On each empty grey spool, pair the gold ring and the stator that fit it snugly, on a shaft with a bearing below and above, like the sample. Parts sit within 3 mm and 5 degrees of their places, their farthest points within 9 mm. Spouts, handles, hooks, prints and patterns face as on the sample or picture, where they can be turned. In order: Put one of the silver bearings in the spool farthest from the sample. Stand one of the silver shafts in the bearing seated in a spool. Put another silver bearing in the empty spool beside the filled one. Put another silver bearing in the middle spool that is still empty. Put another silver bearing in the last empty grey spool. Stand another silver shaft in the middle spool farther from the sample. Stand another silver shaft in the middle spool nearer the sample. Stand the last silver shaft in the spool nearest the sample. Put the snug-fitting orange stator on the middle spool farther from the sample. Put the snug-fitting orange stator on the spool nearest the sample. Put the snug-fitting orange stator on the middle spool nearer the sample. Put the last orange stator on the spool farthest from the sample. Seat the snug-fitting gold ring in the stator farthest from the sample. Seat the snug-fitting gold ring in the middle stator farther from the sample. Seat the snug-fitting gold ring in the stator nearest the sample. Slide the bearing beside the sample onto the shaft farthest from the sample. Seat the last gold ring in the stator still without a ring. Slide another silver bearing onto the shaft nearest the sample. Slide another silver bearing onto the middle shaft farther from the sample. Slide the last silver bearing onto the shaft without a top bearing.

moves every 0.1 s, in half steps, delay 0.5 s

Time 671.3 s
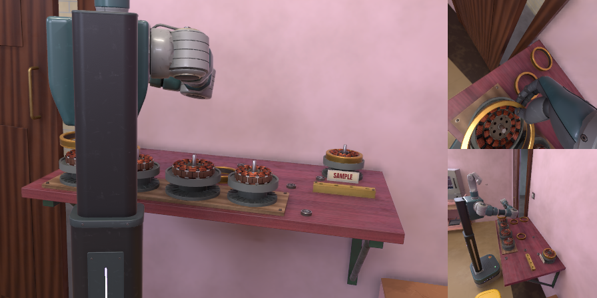C514 R397584624501595469494531595005t515534625i524555625m506555626r490543556l478542551e481540615

R502512501496500501500t500526489
R505526505495500503500
R505536505
R502532501
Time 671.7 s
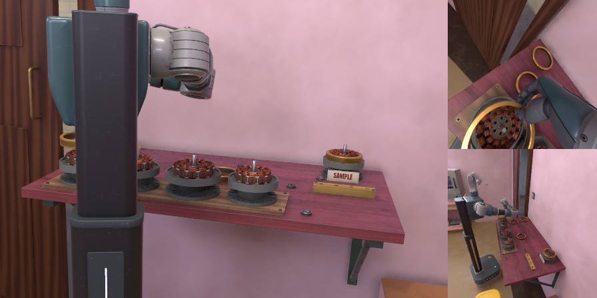C514 R397584624502595468494532595005t515534625i524555625m506555626r490543556l478542551e481540615

R500524498
R497518497500500500500t501520493i499495498m500492497
Rt500507498i500498499m500497499
Rt500499500i500501500m500501500
